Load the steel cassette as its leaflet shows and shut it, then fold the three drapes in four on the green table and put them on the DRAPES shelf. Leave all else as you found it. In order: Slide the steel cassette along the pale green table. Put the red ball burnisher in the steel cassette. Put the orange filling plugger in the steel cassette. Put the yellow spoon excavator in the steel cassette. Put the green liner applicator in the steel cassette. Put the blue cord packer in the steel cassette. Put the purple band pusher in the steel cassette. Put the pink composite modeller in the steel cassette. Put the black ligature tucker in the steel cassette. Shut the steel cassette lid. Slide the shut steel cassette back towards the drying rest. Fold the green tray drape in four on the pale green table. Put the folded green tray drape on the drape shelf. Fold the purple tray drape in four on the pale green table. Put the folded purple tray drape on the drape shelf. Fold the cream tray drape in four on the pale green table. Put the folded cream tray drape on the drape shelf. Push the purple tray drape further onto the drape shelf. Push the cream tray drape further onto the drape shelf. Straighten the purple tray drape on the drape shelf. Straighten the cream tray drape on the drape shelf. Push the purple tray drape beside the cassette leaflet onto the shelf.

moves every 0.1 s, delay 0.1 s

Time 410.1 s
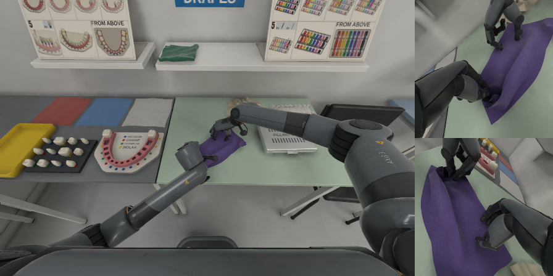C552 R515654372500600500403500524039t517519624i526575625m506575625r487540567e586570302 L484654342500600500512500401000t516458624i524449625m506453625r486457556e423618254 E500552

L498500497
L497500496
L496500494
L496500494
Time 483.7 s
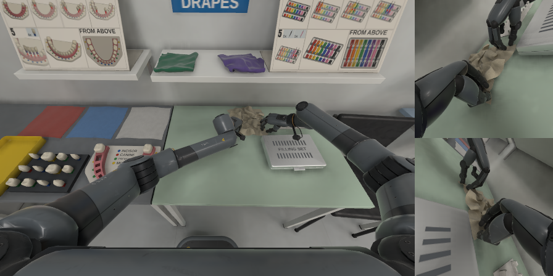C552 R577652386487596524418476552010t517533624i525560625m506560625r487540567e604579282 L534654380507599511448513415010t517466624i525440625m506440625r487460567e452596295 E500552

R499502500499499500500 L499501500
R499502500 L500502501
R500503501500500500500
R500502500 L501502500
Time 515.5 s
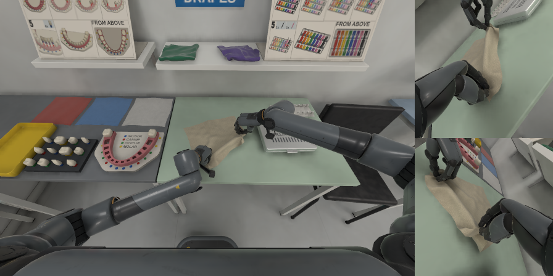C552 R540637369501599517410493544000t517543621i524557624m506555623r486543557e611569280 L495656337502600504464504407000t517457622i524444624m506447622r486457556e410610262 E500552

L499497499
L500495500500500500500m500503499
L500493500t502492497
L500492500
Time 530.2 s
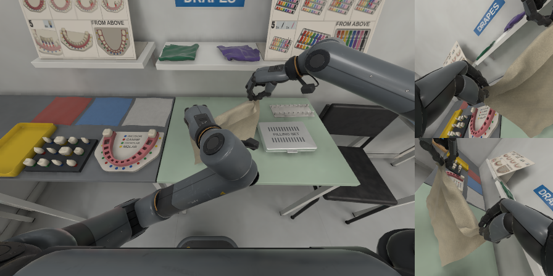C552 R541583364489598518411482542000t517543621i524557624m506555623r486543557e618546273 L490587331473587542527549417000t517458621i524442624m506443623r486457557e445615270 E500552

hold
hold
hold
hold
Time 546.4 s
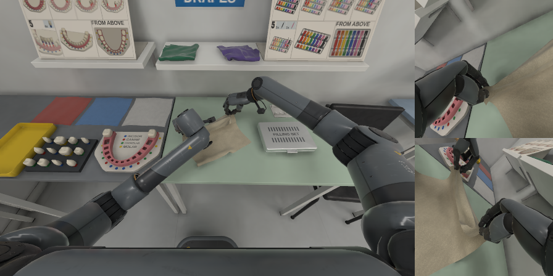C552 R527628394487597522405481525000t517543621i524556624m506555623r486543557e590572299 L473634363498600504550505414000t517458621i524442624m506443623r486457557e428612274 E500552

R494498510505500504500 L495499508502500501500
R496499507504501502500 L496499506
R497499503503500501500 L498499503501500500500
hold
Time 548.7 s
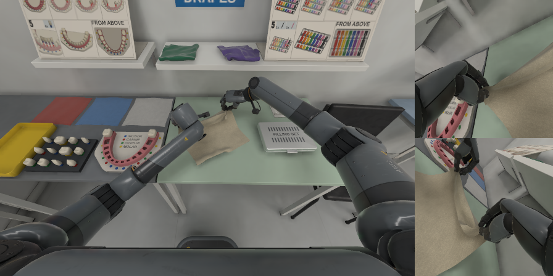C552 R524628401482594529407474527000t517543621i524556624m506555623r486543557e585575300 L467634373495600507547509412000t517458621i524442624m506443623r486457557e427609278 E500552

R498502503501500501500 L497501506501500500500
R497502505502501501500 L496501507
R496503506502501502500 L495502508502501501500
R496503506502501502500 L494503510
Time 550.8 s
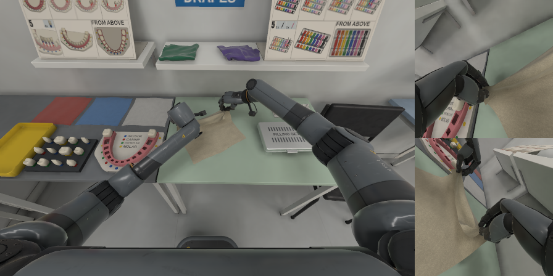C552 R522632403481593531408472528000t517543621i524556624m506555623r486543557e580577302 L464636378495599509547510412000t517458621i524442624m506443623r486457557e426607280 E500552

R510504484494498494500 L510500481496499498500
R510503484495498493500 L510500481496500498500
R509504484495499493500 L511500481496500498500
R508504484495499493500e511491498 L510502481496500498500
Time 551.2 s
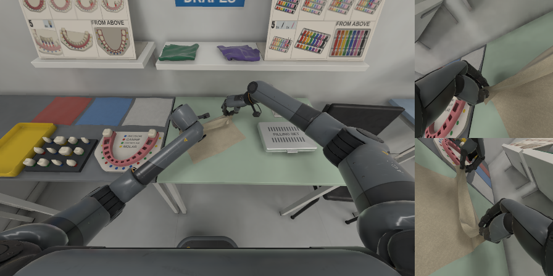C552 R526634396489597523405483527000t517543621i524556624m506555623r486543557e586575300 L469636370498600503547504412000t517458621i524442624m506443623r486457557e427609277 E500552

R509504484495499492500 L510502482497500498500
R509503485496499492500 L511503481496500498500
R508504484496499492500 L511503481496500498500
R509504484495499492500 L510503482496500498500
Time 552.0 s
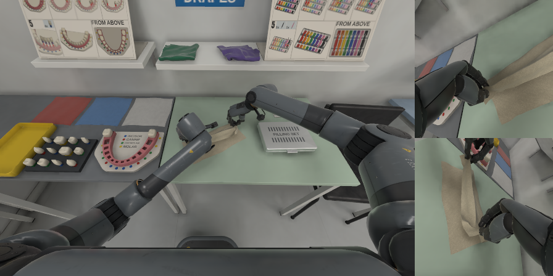C552 R535638382513599510404510526000t517543621i524556624m506555623r486543557e594569297 L478639353504600492547491412000t517458621i524442624m506443623r486457557e431614270 E500552

R509506484495498492500 L510506482496500498500e501504493
R508506485496499492500 L510506483497500498500
R507505487497499494500 L509505486498500498500
R506505489497499495500 L508504488498500499500
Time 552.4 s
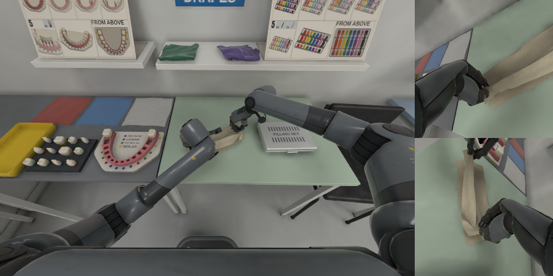C552 R539641375524597504405523523000t517544621i524556624m506555623r486543557e595568297 L483642345508599487547485413000t517458621i524442624m506443623r486457557e432616267 E500552

R505504492498499496500 L506504490498500499500
R503502495499499497500 L504503493
R501501497
L500500499499500500500
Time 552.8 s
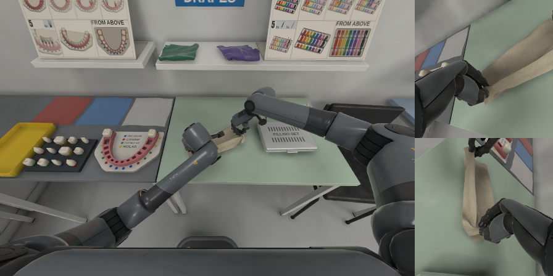C552 R541642372529596502406528521000t517544621i524556624m506555623r486543557e596567296 L485643342509599486547483413000t517458621i524442624m506443623r486457557e433617264 E500552

L500500500
hold
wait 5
R500501500 L500501500
R499502501 L499503501501500500500
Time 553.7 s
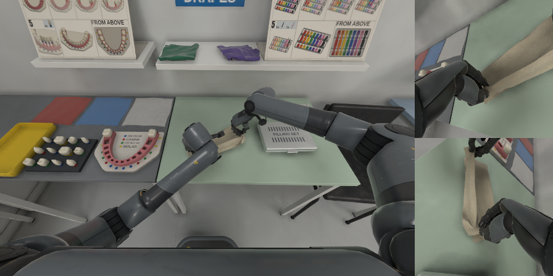C552 R541642372529596502406528521000t517544621i524556624m506555623r486543557e596567296 L485643342509598485547482413000t517458621i524442624m506443623r486457557e433617264 E500552

R498504503 L499504501
R498504504 L499505502
R497505505 L498507503
R496507506500500501500 L498508504501500500500
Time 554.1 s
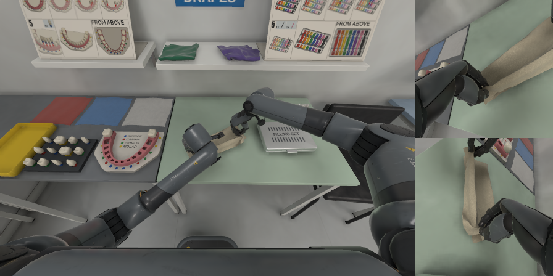C552 R540643373529596502406528521000t517544621i524556624m506555623r486543557e595568297 L485645342509599486547483413000t517458621i524442624m506443623r486457557e433617264 E500552

R497508506500501503500 L497508504502500501500
R497507505500502504500 L496508504503500501500
R498507505500502505500 L496507505503500501500
R497508505500502506500 L496506505503500502500
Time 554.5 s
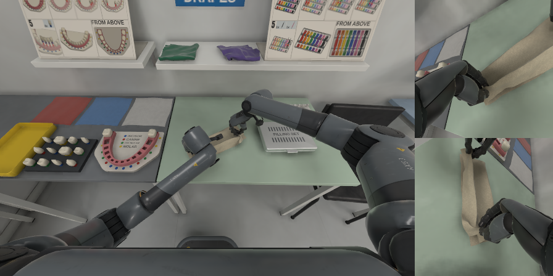C552 R539647375526597501406525522000t517544621i524556624m506555623r486543557e592570298 L484649344508599488547486413000t517458621i524442624m506443623r486457557e432617263 E500552

R497508505499501507500 L496505506503500502500
R497507505499502508500e495504501 L496505506504500502500
R497505505499502508500 L496504505504500502500
R497504504500501506500 L497504503
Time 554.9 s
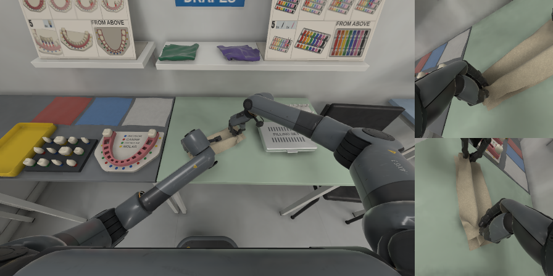C552 R537650378515599499404515524000t517544621i524556624m506555623r486543557e590573298 L482651347505600493547491412000t517458621i524442624m506443623r486457557e430617264 E500552

R498503503500501505500 L498503503502500501500
R499503502500501504500 L498501503
hold
hold
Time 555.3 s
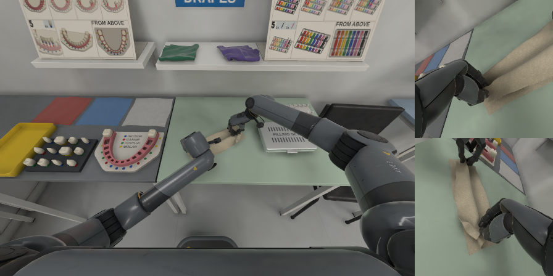C552 R536652379507600499404507525000t517543621i524556624m506555623r486543557e588575298 L481653349503600496547495412000t517458621i524442624m506443623r486457557e429617264 E500552

hold
R499495500 L499496500
R499491501500500501500 L499491501
R499485503500501502500 L499485503
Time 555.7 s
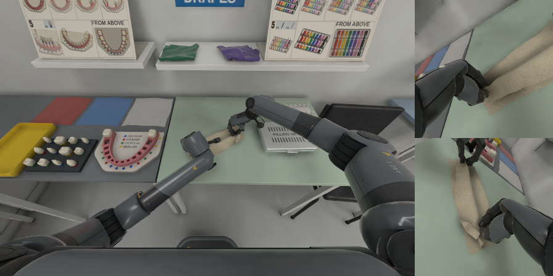C552 R536651379507600499404507526000t517543621i524556624m506555623r486543557e589575298 L481652349503600496547495412000t517458621i524442624m506443623r486457557e429617264 E500552

R499481503500501503500 L498481504500500501500
R498476505501500503500 L496476506e499496511
R497473506502501504500 L495473509e499495514
R494472509503501505500 L493474512501499501500e499494514
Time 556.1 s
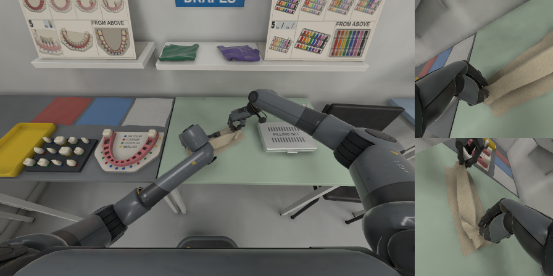C552 R535643381503600500404503526000t517543621i524556624m506555623r486543557e590573298 L480644351503600496547495412000t517458621i524442624m506443623r486457557e429616267 E500552

R493474513505501505500 L491476515502500502500
R491478516507501506500 L489480519503500502500
R490481519509501507500 L488484521503500502500
R488486521511501507500 L486489524503500502500
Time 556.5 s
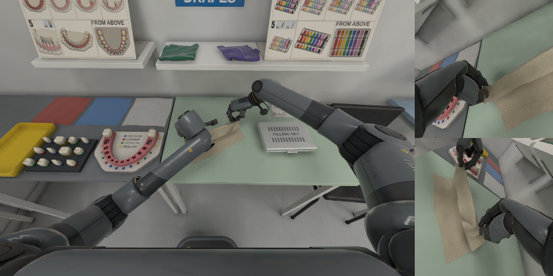C552 R532632386495600507404493528000t517543621i524556624m506555623r486543557e592570298 L476633357501600499548499412000t517458621i524442624m506443623r486457557e429613273 E500552

R487491522512501507500 L486496525504500503500
R486499523511502507500e489507503 L486503525504500502500
R486506523510502507500e484509505 L486508524504500502500
R487510519508501505500 L488510520
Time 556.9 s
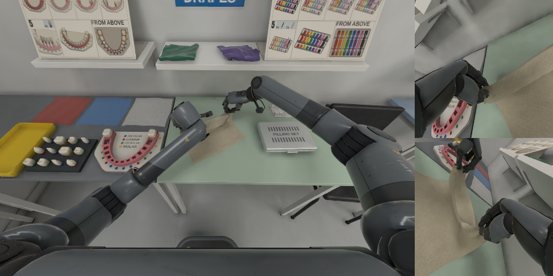C552 R526628397485596523406479527000t517543621i524556624m506555623r486543557e588573300 L470631368497600504548505412000t517458621i524442624m506443623r486457557e427610278 E500552

R490511514505501503500 L490511515502500501500
R493509510503501502500 L493508511502500501500
R496506507502501502500 L496506507
R498503504 L498503504501500500500
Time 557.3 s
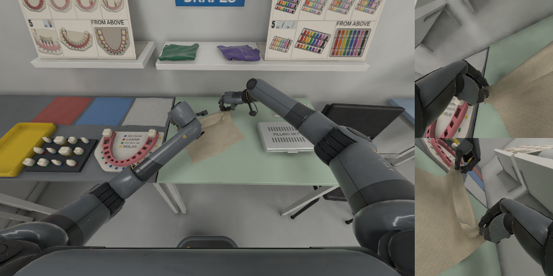C552 R521632403480593531408471527000t517543621i524556624m506555623r486543557e580576302 L465635375495600506548508412000t517458621i524442624m506443623r486457557e427608279 E500552

R500501501501500500500
hold
hold
hold
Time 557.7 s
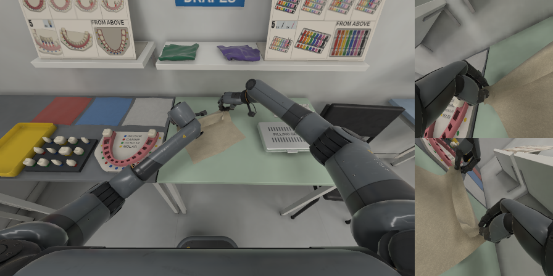C552 R521633405479592533408470527000t517543621i524556624m506555623r486543557e579577302 L464636377495600507548509413000t517458621i524442624m506443623r486457557e426608279 E500552

hold
L500500499
R501500498499500499500 L501500497
R503501495498500498500 L503501495498500499500
R505502493497500497500 L506501492497500498500
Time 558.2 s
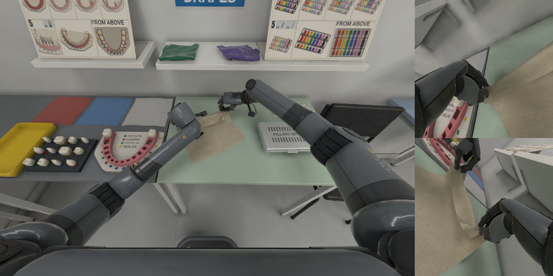C552 R521633404480593532408471527000t517543621i524556624m506555623r486543557e579577302 L465636376495600507548508413000t517458621i524442624m506443623r486457557e426608279 E500552

R507503490495500497500 L507502489497500497500
R507503488494499496500 L508503485495500497500
R508505486493499493500 L510504483494500497500
R509505485493499491500 L511504482494501496500e502503495
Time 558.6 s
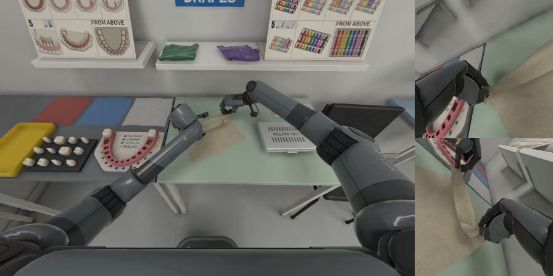C552 R524635399486596524406479528000t517543621i524556624m506555623r486543557e582576301 L468637370500600501548501412000t517458621i524442624m506443623r486457557e428610277 E500552

R508505485493499491500 L510504482494501496500
R508505485493499490500 L509503482493500496500
R508505485492499489500 L510504482493500496500
R508506486492499489500 L510505483493500496500
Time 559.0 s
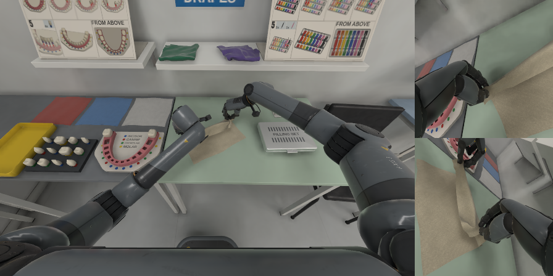C552 R528637392500599514404496528000t517543621i524556624m506555623r486543557e585573301 L473639362506599491547490412000t517458621i524442624m506443623r486457557e429612275 E500552

R508507486493498489500 L511506483493500496500
R508508485493498489500e500491503 L510506483493500496500
R508507486493499489500 L510507483493500496500
R507507486493499489500 L510507483494500496500
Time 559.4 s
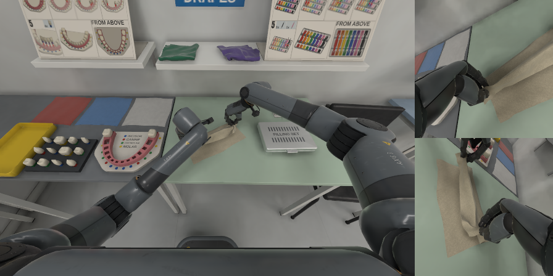C552 R532640386516599503405515526000t517543621i524556624m506555623r486543557e585569302 L478642354512598481546478414000t517458621i524442624m506443623r486457557e431614272 E500552

R507508486494499489500 L510507484494500496500
R506507488495499491500 L509507486495500497500
R505506490496499493500 L507506488496500498500
R504505492497499495500 L505504491497500498500
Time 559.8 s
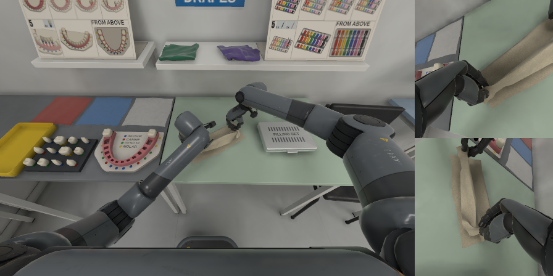C552 R536643380530595495407531523000t517544621i524556624m506555623r486543557e584568303 L482645347517595474545469416000t517458621i524442624m506443623r486457557e434616269 E500552

R503503495498499497500 L504503494
L502501496499500499500
R500500499
L500500500
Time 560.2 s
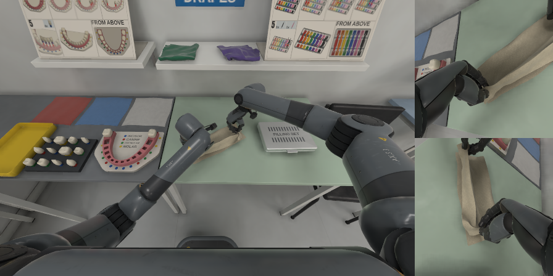C552 R537645378534594493409535521000t517544621i524556624m506555623r486543557e584568304 L484646345519594471544466417000t517458621i524442624m506443623r486457557e435616267 E500552

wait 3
R501501500 L501500499
R501502499499500500500 L501501498
R502503498 L502502496
R502504498500500501500 L503502495500500501500
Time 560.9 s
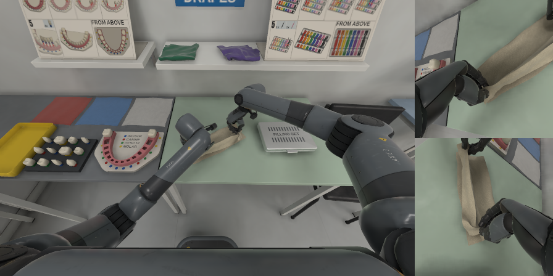C552 R537645378534594493409535521000t517544621i524556624m506555623r486543557e584568304 L484646345519594471544466417000t517458621i524442624m506443623r486457557e435617267 E500552

R502506499501501504500 L503504495502500502500
R502508499501501507500 L503506496504500503500
R502508500502501510500 L502507498507500504500
R501507501502502511500 L500508500509500505500e491500496
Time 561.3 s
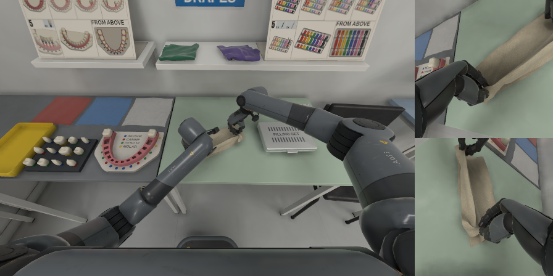C552 R538648377529596493407530522000t517544621i524556624m506555623r486543557e586570302 L485648343516595474545469416000t517458621i524442624m506443623r486457557e435617265 E500552

R500506501502502510500 L499507500509500505500
R500505500502502509500 L499506501508500505500
R500504500502501508500 L499504501507500504500
R500503500501501506500 L499503501505500503500
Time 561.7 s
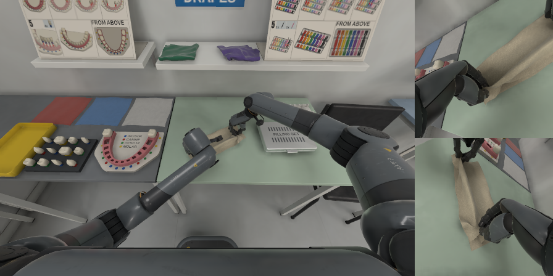C552 R538651378514599495404514525000t517544621i524556624m506555623r486543557e589573299 L485651343508599487547484413000t517458621i524442624m506443623r486457557e432617263 E500552

hold
hold
L500500500
R500500500
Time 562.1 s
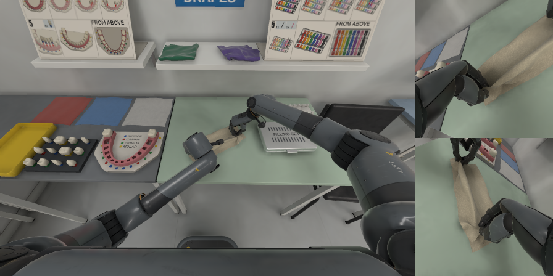C552 R537652378508600496404509526000t517544621i524556624m506555623r486543557e589575298 L484652344506599491547489412000t517458621i524442624m506443623r486457557e431617263 E500552

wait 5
R501500500
R502500500t501503499i500497499m500499499r500499503 Lt501495499i500504499m500503499r500501503
R503500499t500491502i500505500m500507501r500497507 Lt500507501i500496500m500495500r500503507
R503500499t500489503i500504501m500506502r500499507 Lt499509502m500495501r500501507
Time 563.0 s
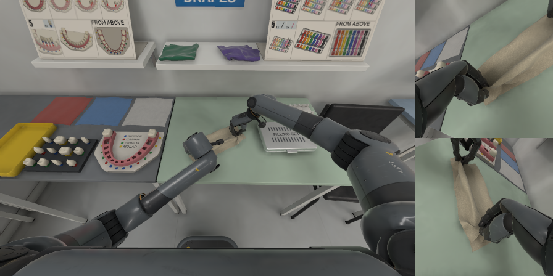C552 R538652378508600496404509526000t517543621i524557624m506555623r487542558e589575298 L484652344506599491547489412000t517458622i524442624m506443624r487458558e431617263 E500552

R502500499t500483503i501510501m500512502r500499506 Lt499516502i501490500m500489501r500501506
R502500499t500492501i500504501m500504501r500500504 Lt500508501i500497500m500496501r500500504
R503499499t500492500i501507500m500507500r500499503 L500499499t500508500i501494500m500494500r500501503
R503497499t500499500i500501500m500501500 L501498499t500502500i500498500m500499500
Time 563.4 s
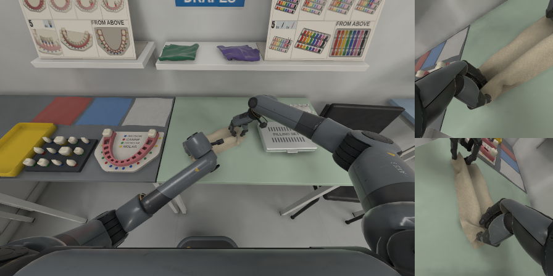C552 R539652377508600496404509526019t517529624i525564625m506565625r487541566e590575297 L484652344506599491547489412020t517471623i525435624m506435625r487459566e431617263 E500552

R502496499t500494500i501506500m500506500 L501496499t500507500i501492500m500493500
R502495499t500491500i501509500m500508500 L500495500t500508500i501492500m500492500
R501493500i501508500 L500492500
R500490500 L500489500m500496500
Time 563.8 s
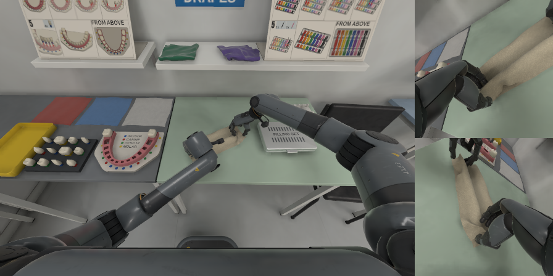C552 R540650377508600496404509526034t517522624i526572625m506572625r487540567e591574297 L484650344506599491547489412035t517479623i526427624m506427624r487460567e431617263 E500552

R500486500 L500487500t500502500
R500484500 L500485500
R500481500e505489501 L499481499
R500480500e505488502 L499480499
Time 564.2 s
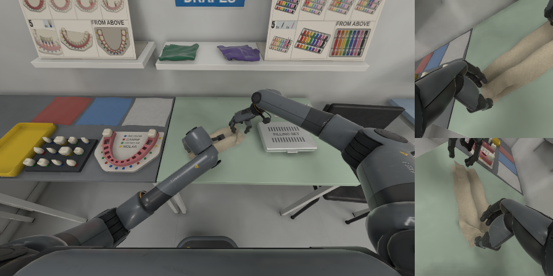C552 R540644377508600496404509526040t517518624i526575625m506575625r487540567e593572297 L485644344506599491547489412039t517481623i526425624m506425624r487460567e432617264 E500552

R500487500 L500487500
hold
R500500500
L500500500
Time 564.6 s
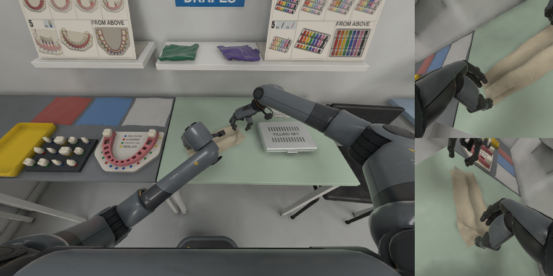C552 R540639377509600496404509526040t517518624i526575625m506575625r487540567e595568297 L484640344506599491547489412039t517481623i526425624m506425624r487460567e432617265 E500552

hold
hold
R500499499500502501500 L500499502501502500500
R499499498500505501500m500501500 L501499504501504500500
R499499496500508501500 L501499506500505499500
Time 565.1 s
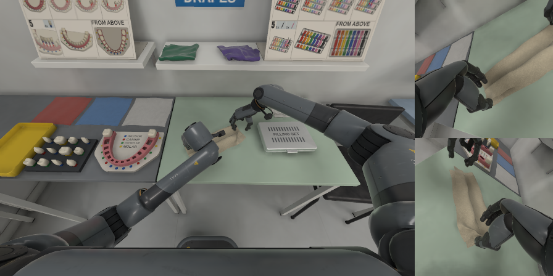C552 R540639377508600496404509527040t517518624i526575625m506575625r487540567e595568296 L485640344506599491546490412039t517481623i526425624m506425624r487460567e432617265 E500552

R499499494501511501500i500501500 L501499508500507498500t500501500i500499500m500499500
R499498493501514502500 L501498510501510498500
R498498492501516503500t500499500 L502498511501512498500
R498497492501517503500 L502498512501512497500
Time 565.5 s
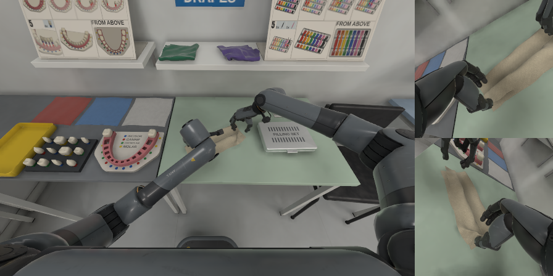C552 R540638375505600496410507542041t517518624i526576625m506576625r487540567e600568292 L485639347507599491536489407041t517482623i526425624m506424624r487460567e430616267 E500552

R498498492501518503500i500501500m500501500 L502498513500512497500t500501500i500499500m500499500
R497498491501518503500 L502498513500513498500
R497498491501517502500t500499500 L502498512501513498500t500501500e490494508
R498497492501517502500 L501497512501512497500
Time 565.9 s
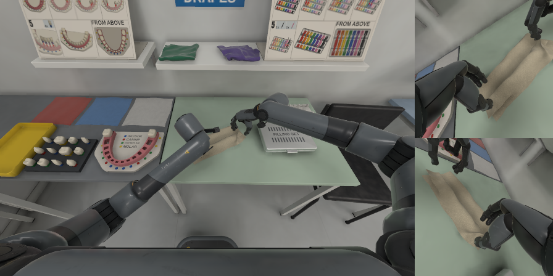C552 R538637371500600497424502565042t517518624i526576625m506576625r487540567e606567287 L486638353508599490517488402042t517482623i526424624m506423625r487460567e427614270 E500552

R497498491500517503500t500499500i500501500m500501500e508502489 L501498513501512497500t500501500i500499500
R497498491500517503500 L502498513501512497500
R497499491501517503500t500499500 L502498513501512497500m500499500
R497499492501518503500 L503499512501512497500
